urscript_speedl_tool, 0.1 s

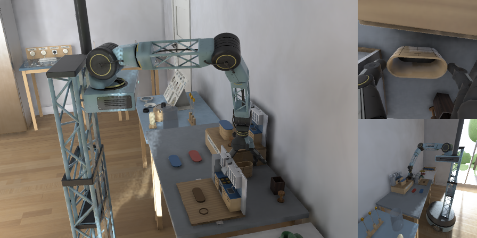R 300 975 1607, 1 100 0, 96 -1 28, 136, tips 0 -81 176, 30 124 157, 0 78 178, -30 121 160. Base. Camera 1046, -1 40 92, 100 3 0

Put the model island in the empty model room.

speedl(in_tool([0.000, 0.000, 0.000, 0.00, 0.00, 0.00]), a=5)
rq_move(41)
set_thumb([0.000, 0.000, 0.000])
set_index([0.000, 0.000, 0.000])
set_middle([0.000, -0.039, 0.000])
set_ring([0.000, 0.000, 0.000])
set_base([0.000, 0.000, 0.00])
